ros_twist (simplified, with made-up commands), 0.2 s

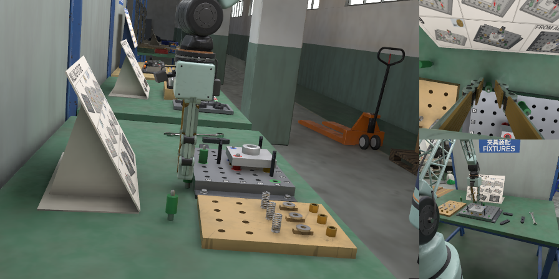R 862 220 41, 0 0 -100, 0 -100 0, 36. Camera 944 1317 351, -12 -97 -22, -99 10 10

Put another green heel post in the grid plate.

twist: {linear: {x: 0.000, y: 0.000, z: 0.000}, angular: {x: 0.00, y: 0.00, z: 0.00}}
gripper: {position: 0.018}
